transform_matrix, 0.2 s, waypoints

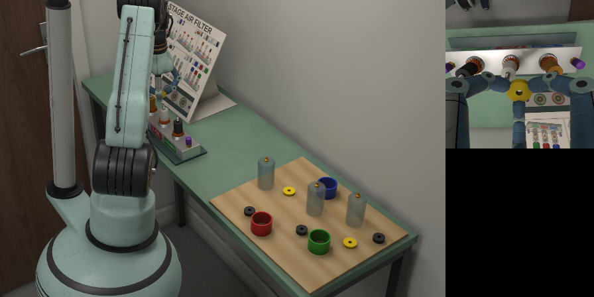R 304 430 982, -1 -1 -100, 54 84 -1, 27, tips 0 -23 132, 19 10 132, -18 9 132. Base. Camera -465 -1045 1991, 45 67 -59, 83 -56 -1
matrix: -0.845 0.535 -0.005 0.304 0.535 0.845 -0.014 0.430 -0.003 -0.015 -1.000 0.982; gripper: 0.027; thumb: 0.000 -0.023 0.132; index: 0.019 0.010 0.132; middle: -0.018 0.009 0.132
base: 0.000 0.000 0.000

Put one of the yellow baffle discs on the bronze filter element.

matrix: -0.861 0.509 -0.002 0.302 0.509 0.861 -0.012 0.473 -0.004 -0.011 -1.000 0.981; gripper: 0.012; thumb: 0.000 -0.020 0.130; index: 0.012 0.007 0.128; middle: -0.012 0.006 0.128
